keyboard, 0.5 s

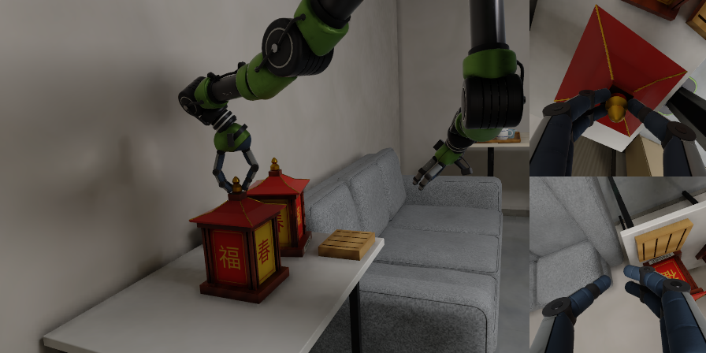R 448 321 1330, -57 76 31, -62 -15 -77, 16, tips 0 -17 145, 12 16 147, -12 16 147. L -89 233 1099, 0 100 0, 100 0 -3, 21, tips 0 20 146, 12 -17 146, -12 -19 147. Base. Camera 1299, -2 19 98, 100 8 0

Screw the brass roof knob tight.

R> x1 L> a1 f1 w1 q48 z4 thumb 0 1 0 index 0 -3 0 middle 0 -3 0
